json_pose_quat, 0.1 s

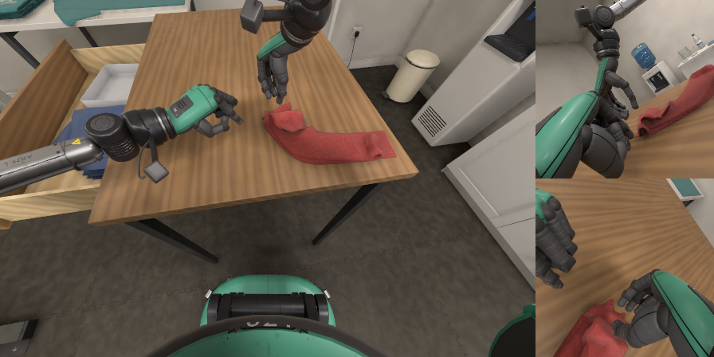R 568 -16 905, -13 -9 -99, 81 57 -16, 20, tips 15 30 124, 21 65 125, 4 66 125, -12 67 122, -27 68 109. L 500 69 890, 41 -58 -70, -42 57 -71, 0, tips 21 -44 81, 17 -48 125, 6 -44 74, -10 -40 66, -22 -39 60. Base. Head 0 46. Camera 177 0 1184, 51 0 -86, 0 -100 0
{"right": {"position": [0.568, -0.016, 0.905], "rotation": [0.038, -0.461, -0.884, 0.071], "gripper": 0.020, "thumb": [0.015, 0.030, 0.124], "index": [0.021, 0.065, 0.125], "middle": [0.004, 0.066, 0.125], "ring": [-0.012, 0.067, 0.122], "little": [-0.027, 0.068, 0.109]}, "left": {"position": [0.500, 0.069, 0.890], "rotation": [0.113, -0.284, 0.878, -0.369], "gripper": 0.000, "thumb": [0.021, -0.044, 0.081], "index": [0.017, -0.048, 0.125], "middle": [0.006, -0.044, 0.074], "ring": [-0.010, -0.040, 0.066], "little": [-0.022, -0.039, 0.060]}, "base": [0.000, 0.000, 0.000], "head": [0.001, 0.801]}

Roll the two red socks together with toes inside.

{"right": {"position": [0.566, -0.018, 0.893], "rotation": [0.031, -0.462, -0.885, 0.057], "gripper": 0.023, "thumb": [0.015, 0.027, 0.125], "index": [0.021, 0.066, 0.125], "middle": [0.004, 0.065, 0.125]}, "left": {"position": [0.500, 0.069, 0.891], "index": [0.018, -0.048, 0.125], "middle": [0.006, -0.043, 0.075], "ring": [-0.010, -0.040, 0.067], "little": [-0.022, -0.038, 0.060]}, "head": [0.001, 0.799]}
